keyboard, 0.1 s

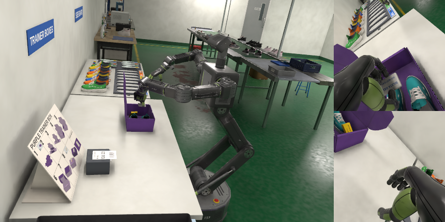R -17 673 2112, -3 100 -2, -92 -4 -39, 57, tips 15 11 124, 21 83 125, 4 83 125, -13 83 121, -28 86 109. L -88 712 1742, 2 100 1, 28 0 -96, 18, tips 17 -23 107, 17 -68 108, 7 -45 65, -10 -42 57, -22 -41 53. Base. Camera 839, 5 39 92, 99 -12 0

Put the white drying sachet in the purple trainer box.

R> x1 L> w1 x15
